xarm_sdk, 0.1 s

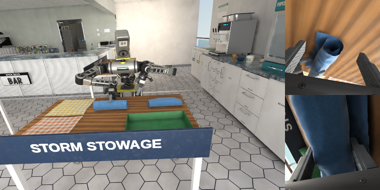R 427 -75 845, 83 0 -56, -56 0 -83, 59. L 409 147 934, 8 -42 -91, 98 17 0, 92. Base. Camera 1579 246 1377, -93 -4 -38, -2 100 -6
right.set_servo_cartesian([426.9, -75.4, 844.8, -123.8, 0.1, -90.1])
right.set_gripper_position(452)
left.set_servo_cartesian([408.9, 146.5, 934.1, 179.7, 25.0, 99.9])
left.set_gripper_position(710)
base.move(0.0, 0.0, 0.0)

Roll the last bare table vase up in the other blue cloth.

right.set_servo_cartesian([427.2, -75.6, 844.6, -123.9, 0.1, -90.1])
left.set_servo_cartesian([409.1, 146.4, 934.3, 179.7, 25.0, 99.9])
base.move(0.1, 0.0, 0.0)
